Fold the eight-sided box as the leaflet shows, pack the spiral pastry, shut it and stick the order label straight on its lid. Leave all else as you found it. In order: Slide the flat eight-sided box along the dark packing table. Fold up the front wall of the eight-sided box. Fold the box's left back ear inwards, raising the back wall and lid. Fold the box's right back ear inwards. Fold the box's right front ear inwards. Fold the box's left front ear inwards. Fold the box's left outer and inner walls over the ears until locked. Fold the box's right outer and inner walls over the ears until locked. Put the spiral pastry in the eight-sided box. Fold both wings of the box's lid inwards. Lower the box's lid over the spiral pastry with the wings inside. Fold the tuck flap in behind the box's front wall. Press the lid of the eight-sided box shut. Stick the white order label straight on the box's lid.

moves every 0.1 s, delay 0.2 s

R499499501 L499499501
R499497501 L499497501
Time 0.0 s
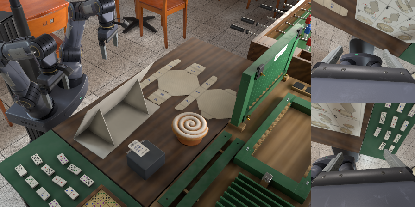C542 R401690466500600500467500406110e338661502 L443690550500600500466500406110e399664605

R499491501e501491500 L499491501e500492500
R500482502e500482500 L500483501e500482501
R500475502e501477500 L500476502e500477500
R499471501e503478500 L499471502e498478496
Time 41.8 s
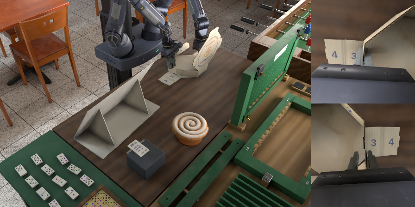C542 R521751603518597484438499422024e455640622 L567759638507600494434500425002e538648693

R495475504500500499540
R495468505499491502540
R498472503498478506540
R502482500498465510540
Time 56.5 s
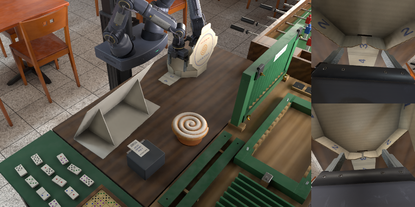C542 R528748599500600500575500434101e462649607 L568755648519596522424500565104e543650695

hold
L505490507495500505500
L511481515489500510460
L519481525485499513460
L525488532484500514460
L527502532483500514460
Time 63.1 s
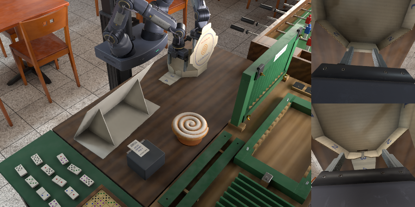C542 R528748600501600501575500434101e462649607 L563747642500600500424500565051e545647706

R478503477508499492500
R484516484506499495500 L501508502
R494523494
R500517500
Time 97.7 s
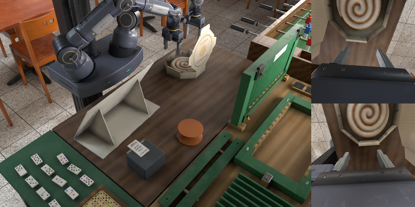C542 R520721601501600500579500438074e460629561 L553721643500600500422500562074e500605630

B483556522
B482560525
B480562526
B481561525
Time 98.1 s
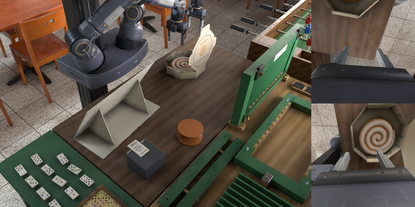C542 R527722628500600500582500443074e469629581 L558722670500600500418500557074e506605652

B481559524
B483554522
B486545519
B490534514
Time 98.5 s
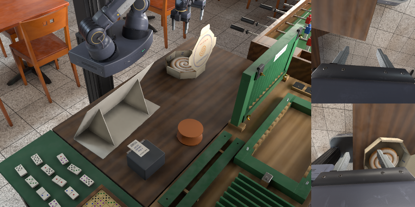C542 R534722660500600500586500449074e479629609 L561722705500600500414500551074e511605683

B493523509
hold
hold
hold
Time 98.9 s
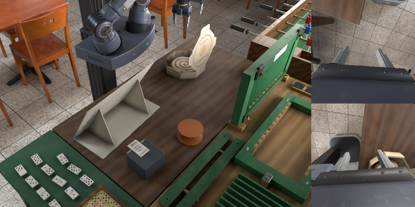C542 R537722677500600500588500452074e484629627 L562722723500600499412500548074e512605702

hold
hold
hold
hold
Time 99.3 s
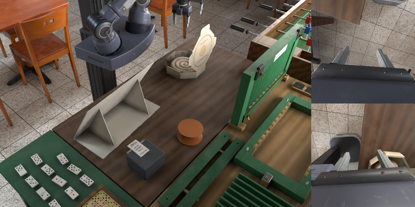C542 R537721676500600500588500452074e484629627 L562722722500600500412500548074e513605702

hold
R497498486501501499464 L499498487499501501464
R495497471502502498500 L500497471498502501500
R493496451503503498500 L500496452497503502500
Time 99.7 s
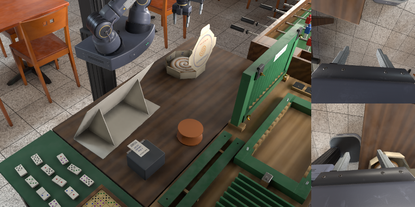C542 R537722676500600500588500452074e484629627 L562722722500600500412500548074e513605702

R490496439504503497500 L500495440496503503500
R489495432504504497500 L501494435496504503500
R489495433504504497500 L501494436496504503500
R489495434504504497500 L501495436495504503500
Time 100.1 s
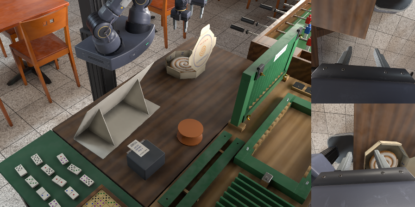C542 R534720654505600505585499448053e481619613 L563720701496600495414499552052e512604699

R489495434504504498500 L501495435495504503500
R488495434504504498500 L499495435496504503500
R487496433503504498500 L497495434496504502500
R486496433503504498500 L495495435496504502500
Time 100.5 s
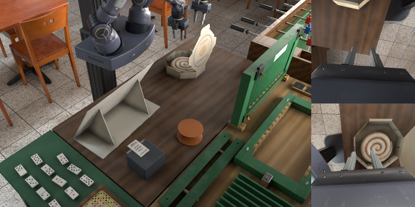C542 R530718627509599511582499443038e474610593 L564718674491599490418499557038e515604694

R487496434504504498500 L497495437495504502500
R492494434505504497500 L507493440494504503500e518509475
R499491434506503496500 L520488444492503505500e523513476
R515482440508501493500 L535481455490501506500e527518482
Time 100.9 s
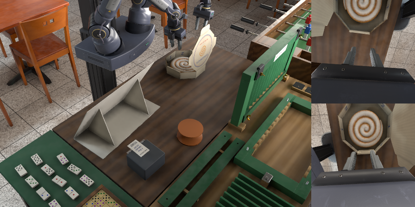C542 R525717599513598516579500438038e464606573 L563717647487598485421499562038e520606686

R528475451509500491500 L543475469489500507500e528522490
R533473462508500491500 L542474478489500506500e526522493
R528478474507500493500 L532480485491500505500
R517487487504500495500 L518488493
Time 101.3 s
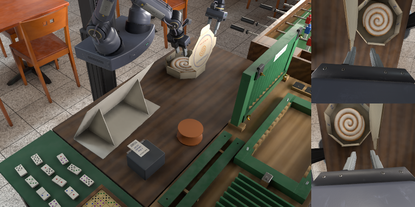C542 R533709575523593527577499437038e455608556 L579708630478593472423501563038e530612678

R505495496 L506495499498500501500
hold
hold
hold
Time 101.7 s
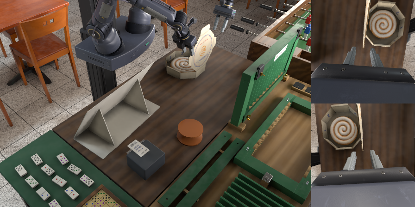C542 R539704570528591532578498437038e455611551 L585704627474591466423502563038e535618677

hold
R500500501 L499500501
R500500502
hold
hold
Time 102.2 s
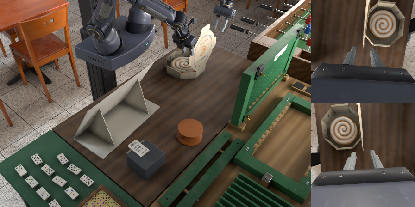C542 R539705570528591532577498437038e455611551 L585705627474591466423502563038e536618677

hold
R499510503500501500500 L497510497
R500521506500501500482 L495521494500501500482
R503527508500501500500 L493527491
R506525508500501500470 L493525491500501499470
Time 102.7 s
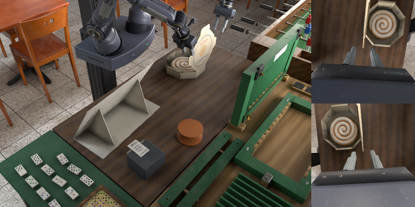C542 R539705571529591531577498437038e455611551 L585705627475591466423502563038e536618677

R505520507 L493520493
R504514506500500500463 L494514495500500500483
R501507503 L496506498
L497505499
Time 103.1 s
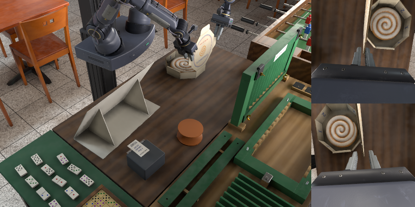C542 R541717574528591531576498436023e462615550 L583717623474591467424502565007e539621674

hold
R500500500500502500500 L498505499500498500500
R499500501500512499500 L496505500500488500500
R498500503500523499500 L495505501499477500500
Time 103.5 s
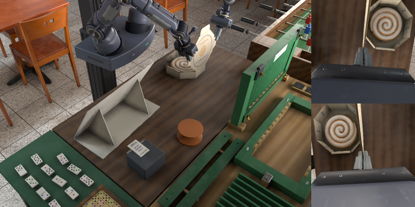C542 R542718575528591531577498436002e464616550 L582717623475591467423502564002e539621674

R497500505500535499500 L493505501499465500500
R497501506500542499500 L492505501499458501500
R498501507500544500500 L491505500499456501500e477480499
R498501507501545501500 L491505499499455501500
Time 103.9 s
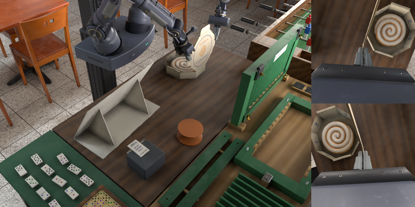C542 R541718576537590522554498416002e463611557 L581717623486590460408503539002e535617677

R500502507501546501500e514493591 L491505498500454502500
R501502507501547501500e514504600 L491505497500453502500
R501502507501545500500 L492505497499456501500
R502502505501538500500 L494505496499462501500
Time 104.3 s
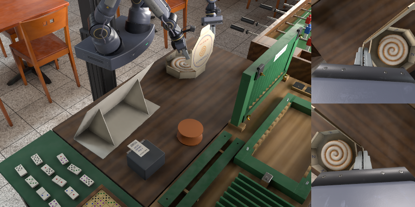C542 R540718578544590496493499400002e466604587 L578717623512590458403502476002e524608676

R502501503501528500500 L496505496500471501500
R501502502501519500534 L497505497500481501534
R500502500501503500500 L499505499500497501500
R498501498500486501540 L501505501501514501540
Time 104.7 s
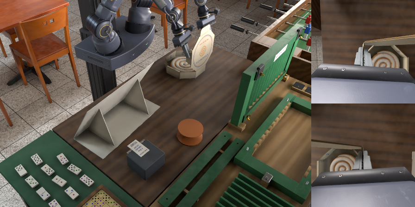C542 R541718581536589474442500418002e469611620 L576717622532589469430501429002e514604663

R497500497500473501540 L502504503501527500540
R495497496500466501540 L504496504500534499540
R489480499500472501540 L500479509500526500540
R485457502499484501540 L494462514500512501540e479487521
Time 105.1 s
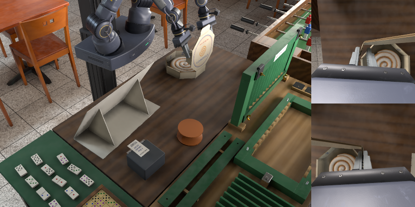C542 R541718580539589478453499412002e468608613 L576719622527590466421501439026e517605668

R487448505495481506540 L491452510501492506500e467483506
R497453504490467512538 L494452500502475514500
R506462500488456515500 L500459492504464520500
R509471499488451515500 L500469490506458522500
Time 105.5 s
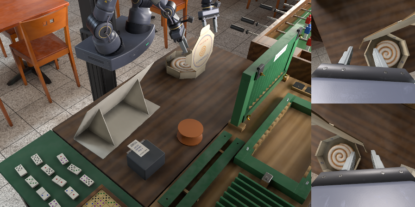C542 R537704581541591490485495401042e455599598 L575706627518591461411498454062e512602678

R507481501490450514500 L499479491507457520500
R507487503492448514500e519508482 L498485491508456518500
R506492503495448512500e523511485 L498491491509457516500
R507495503497446511500 L498494491511455515500
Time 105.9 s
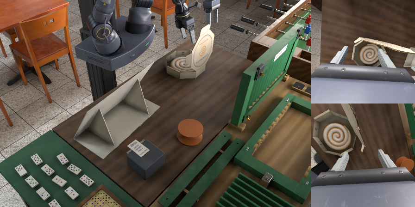C542 R540692581525597497553483417080e455600587 L575692624508597476453483414080e506600667

R505505502499454509500 L498505493510463511500
R504519501500467506500 L498519495507474506500e506515468
R502521502500481503500 L499521498504485503500e505511478
R500511501500492501500 L499511500
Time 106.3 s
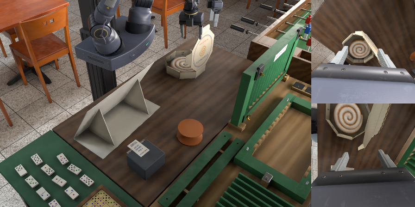C542 R543690582508600504596493474080e464604581 L575690620497600492513492401080e507605651

L499502501
hold
hold
hold
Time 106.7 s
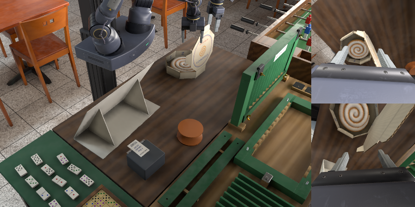C542 R544696582505600505600496491080e468607579 L575696620495600495526497404080e508607646

R492507508 L491506507
R482514516 L482513516
R470515523 L474515527
R463515523 L472515533
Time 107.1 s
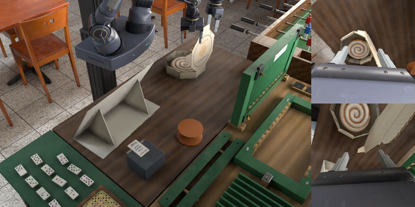C542 R542698584505600505600496491080e468607579 L573698621496600495526497403080e508607646

R459528518 L475528537
R461544511 L481543537
R474557504e517509504 L491557525e523513492
R490561499e534519505 L499562510e533523480
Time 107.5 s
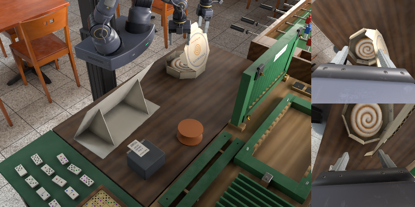C542 R527708592505600505599495491080e461603581 L563708635496600495526496403080e504602654

R504557493e540525501 L506557498e536528476
R511545490e537526496 L510545490e532528479
R513530492e527521496 L509530487e521522482
R513518496 L505519486
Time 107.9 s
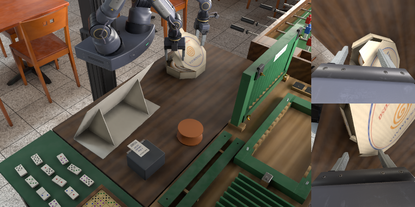C542 R524732591504600505599496491080e472609582 L563732638495600495526496403080e516610648

R512508503 L499509486
R510502508 L493502487
R510500512 L489500488
R508501513 L488501489
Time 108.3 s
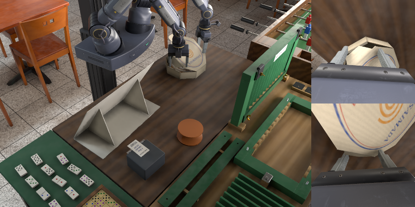C542 R529739590505600505599496491080e481616582 L565739633496600495526496404081e522617643

R505502510 L491502493
R501502506 L493503497
R498504504 L495505501
R497507504 L494507502500500501500
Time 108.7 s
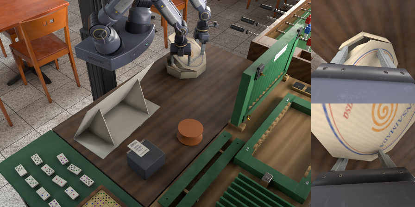C542 R532740594505600505599496491080e483618584 L562739630496600495526496403081e520617641

R496508504 L494508502
R496508504 L494508501
R497507503 L495507501
R497506502 L496506501
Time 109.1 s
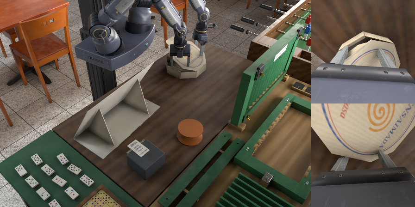C542 R531742595505600505599495491080e484619585 L561742631496600494525495403081e521617641

R496504500 L498504502
R495502498 L501499504502499501463
L503484508502498501500
L504469512500494503500
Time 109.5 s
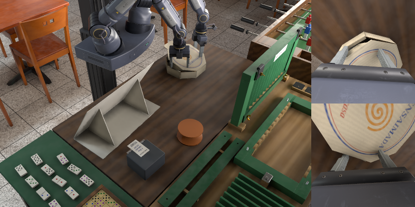C542 R531744595506600505599495491080e485620585 L561744631496600493525494403081e523618642

R497500499500500501500 L500464517494481510500
L496471520488469518500
L493477521486462525500
L492483517488462528500e523507527
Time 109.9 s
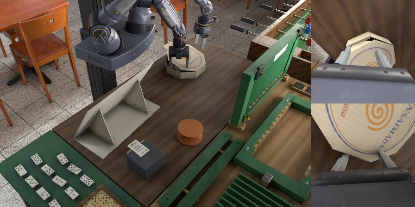C542 R530744595505600506600495491080e485620585 L562733637488598487543493410059e521613647

L490487515491462531500e525514518
L488490513493465533500e527519514
L485493513495467537500
L483495512497470539500
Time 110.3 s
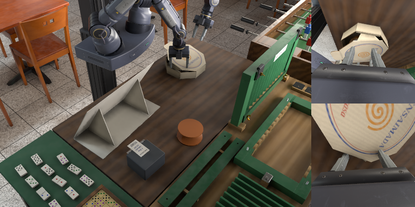C542 R530744595505600506600496491080e485620584 L558726644465584459584509446044e529615660

L479499512499474540500
L475502513500476542500
L473505513502479544500
L472508512503483545500
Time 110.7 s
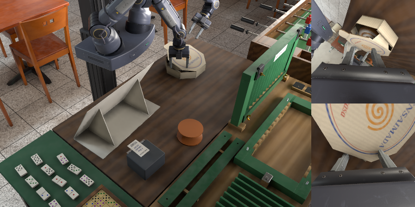C542 R530744595505600506600496491080e485620584 L551725649446556437580557482044e541625665

L469511512504487548500e528549525
L469512509505491547500e523545541
L471514499504495538500e516539538
L475514490503498528500e511534518
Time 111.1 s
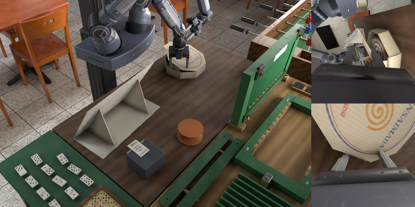C542 R530744595505600506600496491080e485620584 L540729654437519425529596500044e554644672

L484509490502499516500
L493503495
L498500499
hold
